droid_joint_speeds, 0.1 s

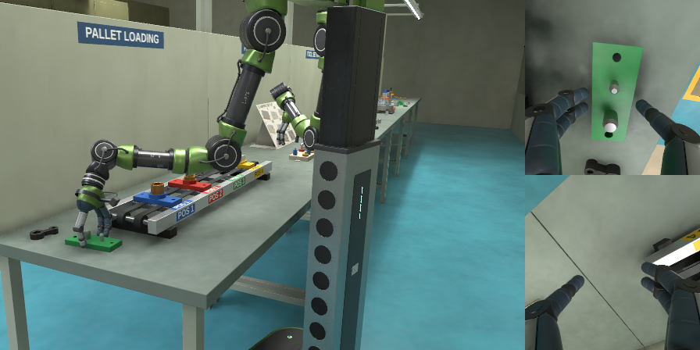R joints 23 3 120 -42 -108 -120, 401 -434 168, 0 0 -100, 21 98 0, 80, tips 0 -49 145, 12 48 147, -12 48 147. L joints 53 12 85 -34 -75 -120, 336 650 25, 0 0 -100, -34 94 0, 66, tips 0 42 145, 12 -41 147, -12 -42 147. Torso joints 747. Base. Camera -764 1326 525, 58 -78 -24, -80 -61 3

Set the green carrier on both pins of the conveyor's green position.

[0.00, 0.00, 0.00, 0.00, 0.00, 0.00, 0.36, 0.000, 0.000, 0.000, 0.000, 0.000, 0.000, 0.000, 0.000, 0.000, 0.01, 0.00, -0.03, 0.00, 0.03, 0.01, 0.54, 0.000, -0.016, 0.000, 0.000, 0.015, 0.000, 0.000, 0.019, 0.000, 0.000, 0.000, 0.000, 0.00]
